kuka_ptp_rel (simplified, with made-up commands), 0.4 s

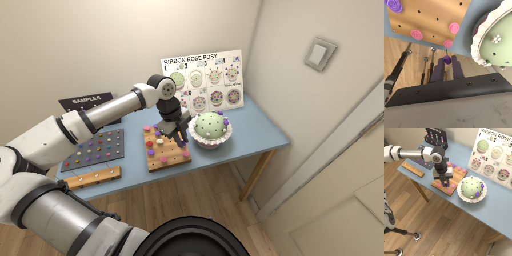R joints -72 97 85 120 68 85 -97, 626 30 906, -11 -23 -97, 76 -64 7, 19. Torso joints 583. Base. Camera 250 -1 1376, 69 -1 -72, -1 -100 0

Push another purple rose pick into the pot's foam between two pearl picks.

PTP_REL {A1 6.57, A2 5.90, A3 -4.81, A4 4.80, A5 4.89, A6 0.07, A7 -2.18}
GRIP(15.2)
